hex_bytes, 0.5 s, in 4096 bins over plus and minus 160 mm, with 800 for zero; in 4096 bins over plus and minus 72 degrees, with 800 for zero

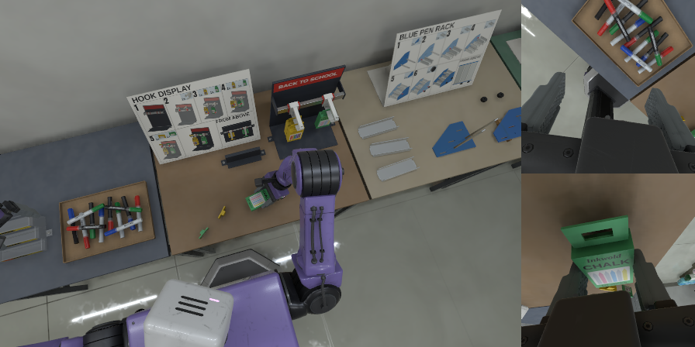R 7 1049 236, -46 85 -24, 44 -2 -90, 52. L -618 738 85, 0 100 0, 63 0 77, 94. Base. Camera 1919, 0 95 30, 100 0 0

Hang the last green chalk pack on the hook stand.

9707A357593F7F6CAE8AC800800800800800800000800800800
